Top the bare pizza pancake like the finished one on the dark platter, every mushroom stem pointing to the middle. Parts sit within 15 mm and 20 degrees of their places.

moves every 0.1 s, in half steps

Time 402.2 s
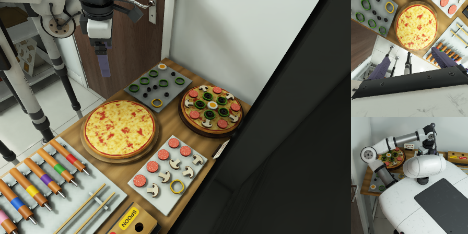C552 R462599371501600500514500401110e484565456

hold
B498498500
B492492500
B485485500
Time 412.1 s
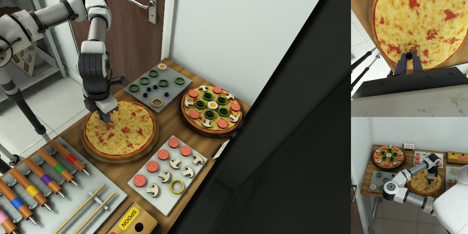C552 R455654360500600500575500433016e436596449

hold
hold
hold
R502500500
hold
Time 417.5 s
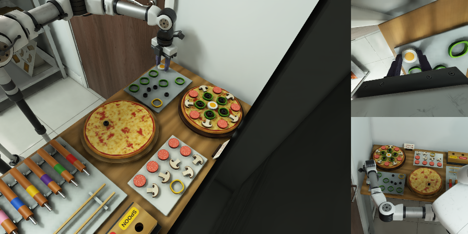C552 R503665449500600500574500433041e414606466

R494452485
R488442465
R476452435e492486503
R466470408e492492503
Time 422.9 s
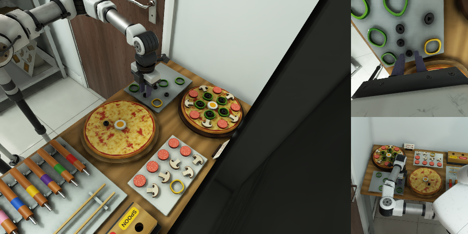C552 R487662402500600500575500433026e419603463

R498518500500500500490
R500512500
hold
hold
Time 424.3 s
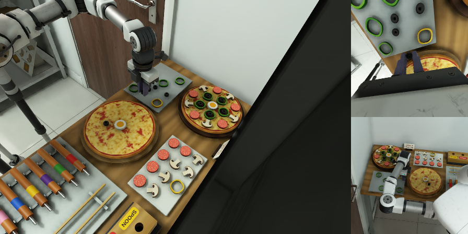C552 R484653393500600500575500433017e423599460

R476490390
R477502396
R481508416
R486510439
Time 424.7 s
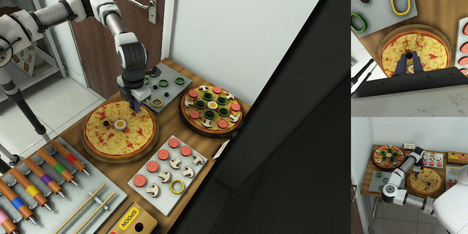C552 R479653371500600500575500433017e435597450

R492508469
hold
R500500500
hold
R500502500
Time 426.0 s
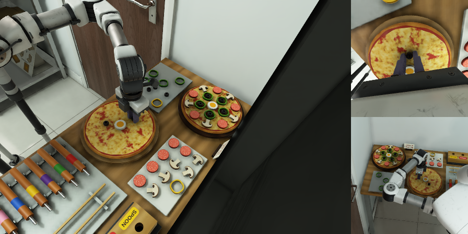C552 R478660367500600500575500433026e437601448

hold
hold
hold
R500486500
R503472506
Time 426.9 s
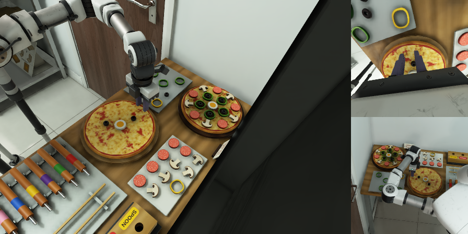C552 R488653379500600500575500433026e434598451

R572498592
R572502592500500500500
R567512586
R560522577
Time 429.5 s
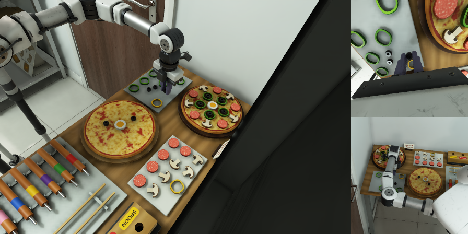C552 R506656402500600500574500433017e432601453

R450470410
R443486396
R442496394
R440500395
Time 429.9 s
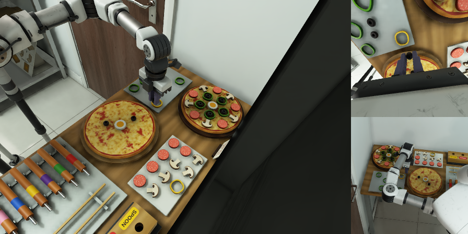C552 R496652384500600500574500433017e435598450

R440500395
R445502400
R450506410
R459510429
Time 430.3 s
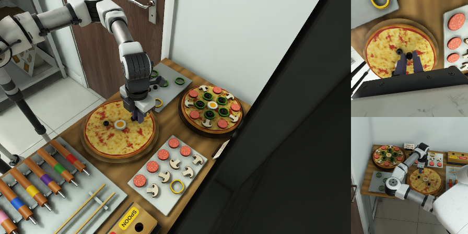C552 R482653359500600500575500433017e443597441

R469510447
R484506472
hold
hold
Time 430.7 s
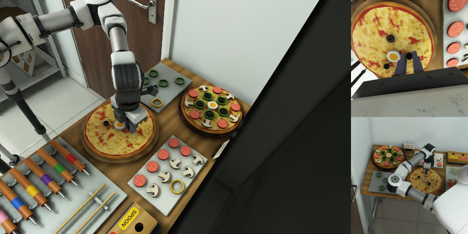C552 R478654352500600500574500433017e446597437

hold
R502516500
R502530498
R500530498
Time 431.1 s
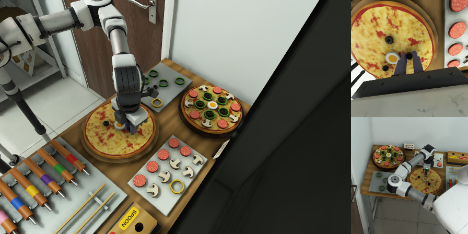C552 R478656352500600500574500433017e446598437

R498520500500500500509
R500512502
hold
hold
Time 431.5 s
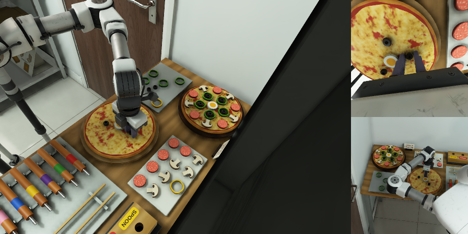C552 R478660352500600500574500433024e446600437

hold
hold
R500484500
R500470504
R508468531
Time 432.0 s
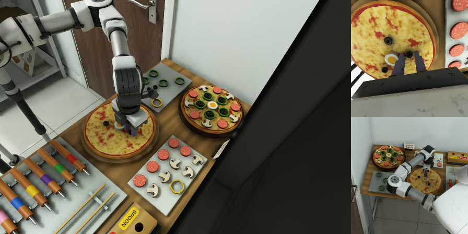C552 R478657353500600500574500433026e446598438

R518474564
R528484593
R532494611e445512563
R533500619e443510560
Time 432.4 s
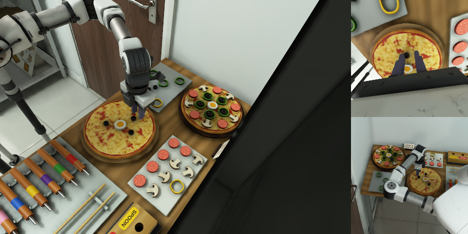C552 R484653371500600500574500433026e437598449

R533500621e446508551
R533500621
R533502619
R530510611
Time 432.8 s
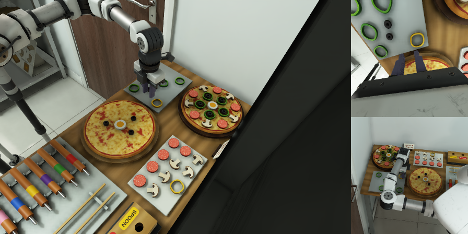C552 R491653397500600500574500433026e425600459

R527520599
R522528576
R515532553
R507520525
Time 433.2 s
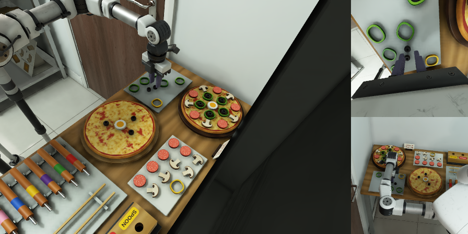C552 R496659414500600500574500433026e420603463

R503506508
hold
hold
R498514498
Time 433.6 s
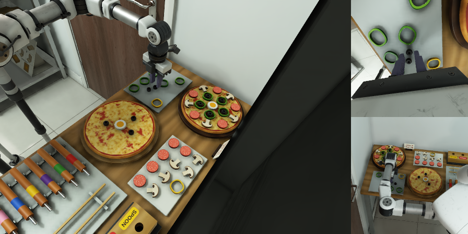C552 R496660415500600500574500433026e419603463

R498526498
R498528498
R500520500500500500490
R500510500
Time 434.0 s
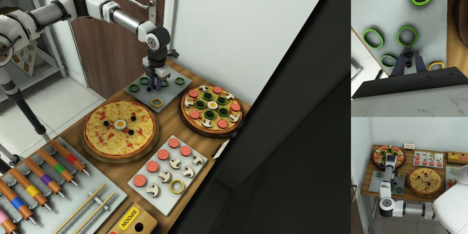C552 R496665415500600500574500433026e419605463

R500504500
hold
hold
hold
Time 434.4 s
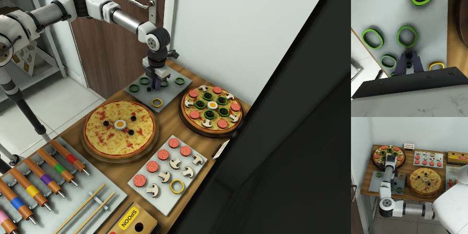C552 R496665415500600500574500433017e419605463

hold
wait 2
R500486500
R498470498
R492452483500496500500
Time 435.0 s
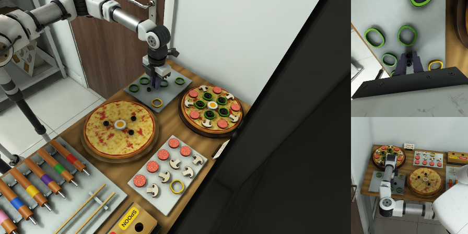C552 R496662414500600500574500433017e419604463

R483444462500490500500
R469452433500486500500
R456470407500482500500
R450488393500482500500
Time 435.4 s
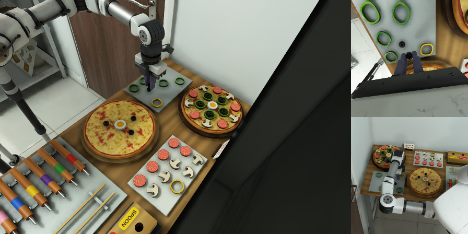C552 R489652401500600500581500441017e422598461

R450496389500482500500
R450500389500480500500
R450500391500480500500e546500464
R448500392498480500500e551498453
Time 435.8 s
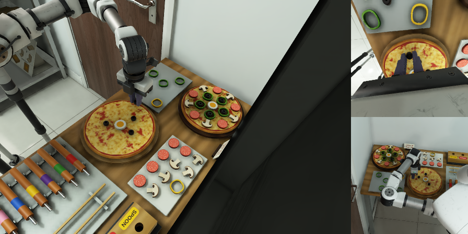C552 R478652377501600501588500453017e430596454

R448500392498482502500
R451502397500482502500
R456506405500482500500
R464510424498484500500
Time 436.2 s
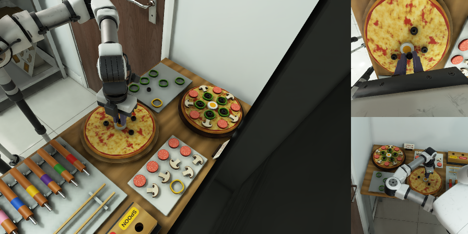C552 R467653355500600501594500466017e442594442

R475510447498488500500
R486506471
R497502490500498500500
hold
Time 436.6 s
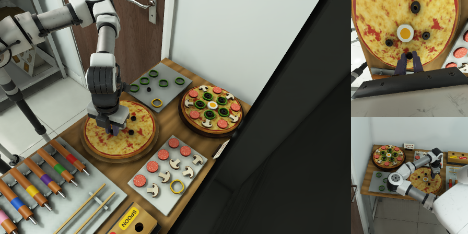C552 R464654348500600500596500471017e445594437

hold
R500516500
R500528500
R500530500
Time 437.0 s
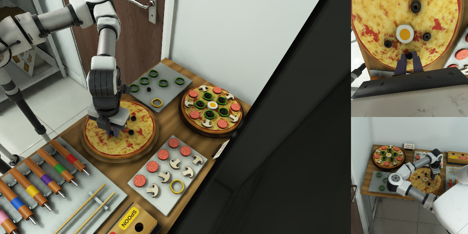C552 R464657348500600500596500471017e446595437

R500520500500500500513
R500512500
hold
hold
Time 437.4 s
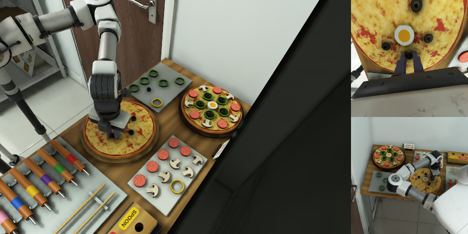C552 R464660348500600500596500471018e446596437

hold
hold
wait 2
R500488500
R500474504
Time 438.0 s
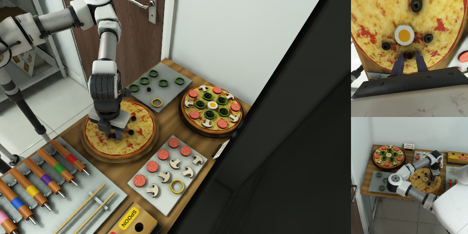C552 R464659348500600500596500471030e446596437

R509468525
R520472550
R532482577
R538492594
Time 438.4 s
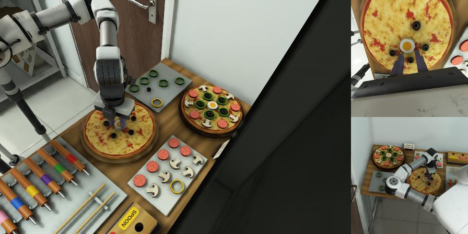C552 R468653358500600500596500471030e440594444

R541498600
R541500602
R541500602500500500500
R541500602e451516542
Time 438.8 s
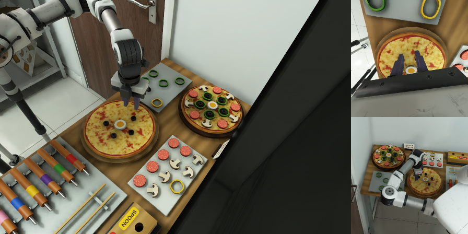C552 R477653379500600500596500471030e428595456

R541500602
R541502600
R536512592
R533522583
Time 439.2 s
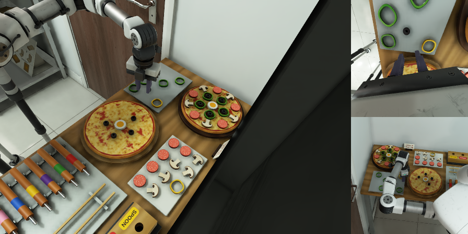C552 R486654401500600500596500471030e419598462

R526530563
R517530542
R509518521
hold
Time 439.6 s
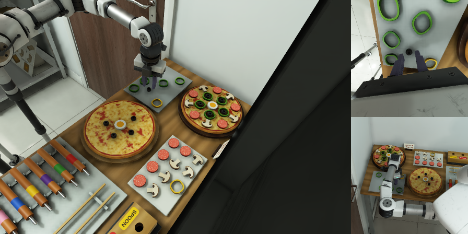C552 R490659411500600500596500471030e417601464

hold
hold
hold
R498514498
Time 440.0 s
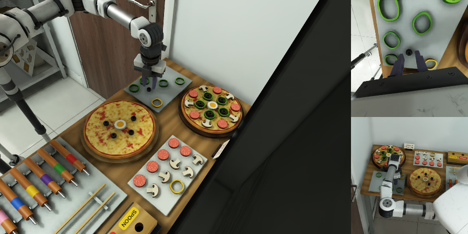C552 R490660411500600500596500471030e417601464

R498526498
R498528498
R500520500500500500486
R500510500
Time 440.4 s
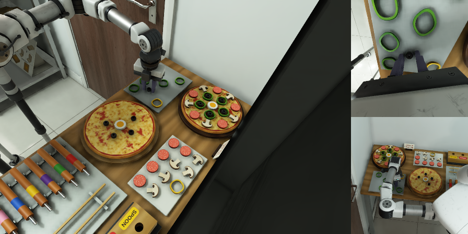C552 R490665411500600500596500471030e417603464

R500504500
hold
hold
hold
